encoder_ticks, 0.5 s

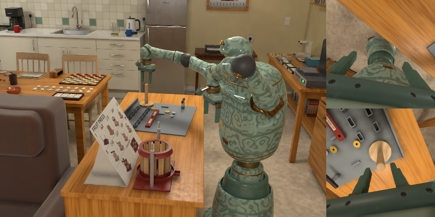R joints 136 80 -119 47 -129 119 -118, 387 -732 188, 1 -1 -100, 69 -72 2, 46. L joints 147 24 -105 136 147 -79 121, 288 72 226, 0 0 -100, 0 -100 0, 110. Torso joints 250. Base. Camera 1004 1461 832, -30 -89 -35, -95 31 2
3594,2960,691,2588,575,3398,706,46,3721,2323,855,3595,3725,1151,3427,110,250,0,0,2048

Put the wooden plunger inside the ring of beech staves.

3489,2983,705,2620,681,3276,786,46,3721,2323,855,3595,3725,1151,3427,110,250,0,0,2048
